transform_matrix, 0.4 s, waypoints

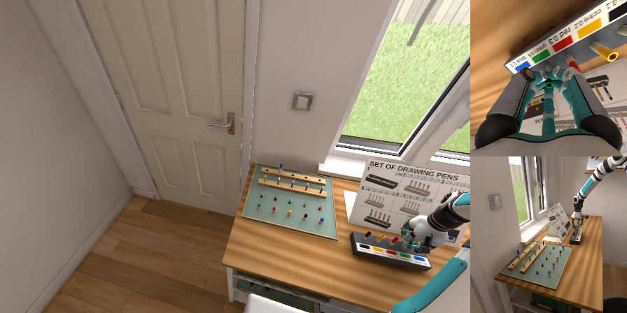R 530 -331 89, 3 0 -100, 99 15 3, 8, tips 0 -12 147, 12 -4 146, 8 10 148, -7 10 147, -11 -3 147. Base. Camera 22 208 845, 70 21 -68, 28 -96 0
matrix: -0.148 0.989 0.027 0.530 0.989 0.148 0.003 -0.331 -0.001 0.027 -1.000 0.089; gripper: 0.008; thumb: 0.000 -0.012 0.147; index: 0.012 -0.004 0.146; middle: 0.008 0.010 0.148; ring: -0.007 0.010 0.147; little: -0.011 -0.003 0.147
base: 0.000 0.000 0.000

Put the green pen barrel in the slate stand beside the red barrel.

matrix: -0.147 0.989 0.027 0.529 0.989 0.147 0.003 -0.331 -0.001 0.027 -1.000 0.087; gripper: 0.010; thumb: 0.000 -0.013 0.147; index: 0.013 -0.004 0.146; middle: 0.007 0.011 0.147; ring: -0.007 0.011 0.147; little: -0.012 -0.003 0.146
